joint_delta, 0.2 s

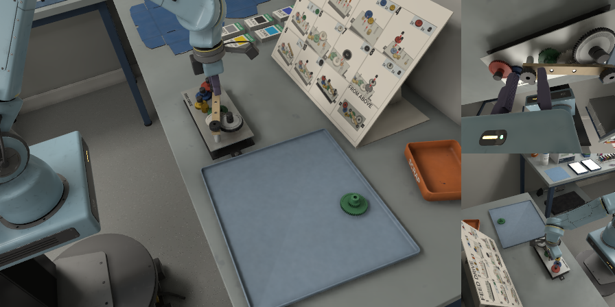R joints -28 33 -41 103 9 63 145, 554 -8 87, 0 0 -100, -11 -99 0, 34. Torso joints 404. Base. Camera 396 -674 589, 16 67 -73, 92 -36 -12

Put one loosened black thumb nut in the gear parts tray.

R461512445509533511639500 B500500500
